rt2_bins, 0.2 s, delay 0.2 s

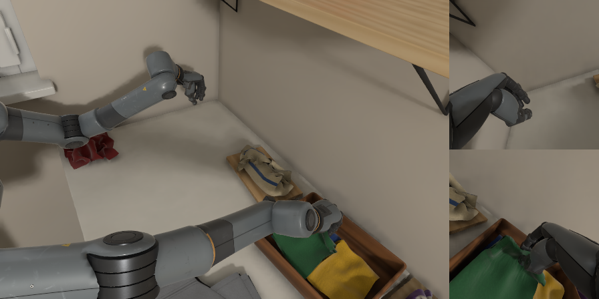R 844 -183 68, 24 6 -97, 94 22 25, 0, tips 17 41 122, 24 56 124, 6 58 125, -13 52 121. L 690 369 184, 17 11 -98, -81 -55 -21, 11, tips 17 -33 124, 25 -60 125, 6 -60 124, -14 -61 121. Camera 405 -538 740, 31 70 -64, 92 -38 3

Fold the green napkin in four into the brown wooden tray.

0 128 128 127 128 128 128 255 128 128 128 128 128 128 128 128 128 128 128 128 128 128 128 128 128 128 227 128 128 128 128 128 128 128 128 128 128 128 128
